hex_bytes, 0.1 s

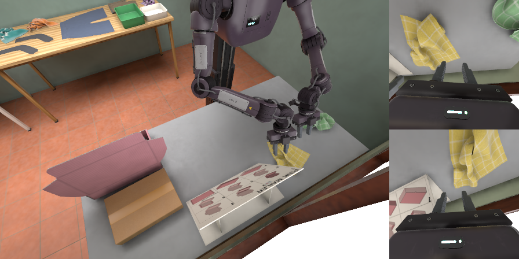R 371 767 385, 17 91 -38, 98 -12 16, 37. L 516 772 485, 20 91 -36, 95 -8 32, 40. Base. Camera 885, -4 83 56, 100 4 0

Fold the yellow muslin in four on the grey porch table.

7BB83E8757FE7DA764A947B581F8877C57F2738A37800800800
